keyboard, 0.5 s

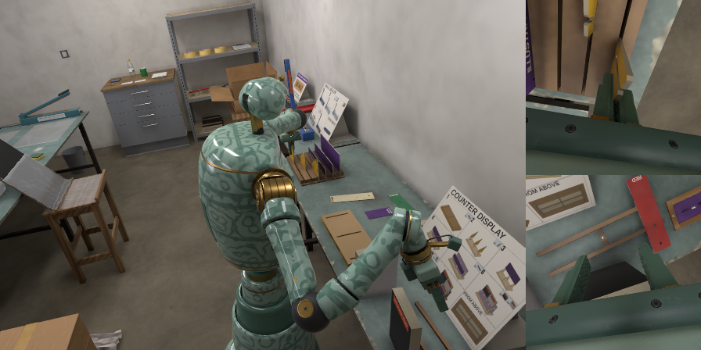R 329 730 623, 34 92 -21, -4 -21 -98, 60. L 50 882 1836, -1 100 -2, -98 -1 -18, 3. Base. Camera 933, -6 48 87, 99 13 0

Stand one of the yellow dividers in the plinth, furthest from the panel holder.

L> a22 r103 w2 i3 q7 j1 x3
